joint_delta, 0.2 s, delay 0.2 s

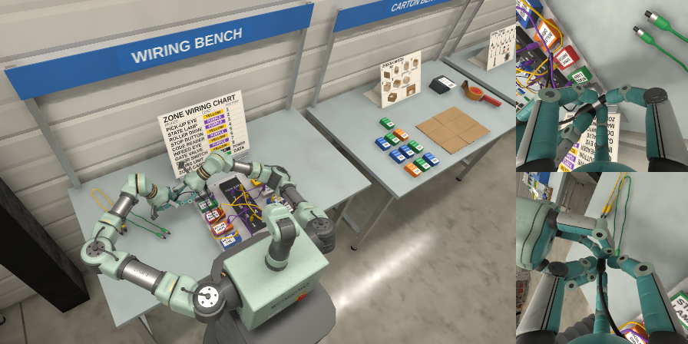R joints 70 16 -60 88 -113 76 -47, 542 116 177, 5 78 -63, -1 -63 -78, 18, tips 0 -17 146, 15 9 146, -15 9 146. L joints 92 42 -91 91 -95 84 111, 542 141 150, 0 -45 -90, 2 89 -45, 14, tips 0 14 131, 13 -8 131, -13 -8 131. Torso joints 374. Base. Camera -242 334 1332, 49 -40 -77, -54 -84 9

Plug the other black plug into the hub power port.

R500500500500500500500490t500501500i494496500m505496500 L500500500500500500500486t500497499i485503490m515503489 B500500500
